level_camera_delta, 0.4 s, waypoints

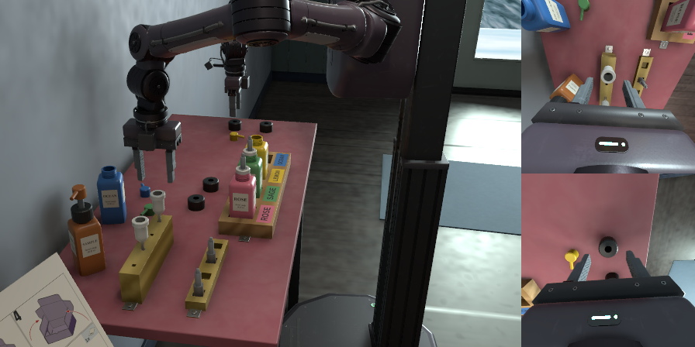R -77 692 1853, 0 100 0, 16 0 99, 66. L -218 575 1133, 1 100 0, 99 -1 -15, 55. Base. Camera 762, 0 45 89, 100 -1 0

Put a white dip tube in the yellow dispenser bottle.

R500500500 L501539499500500501500 B500500500
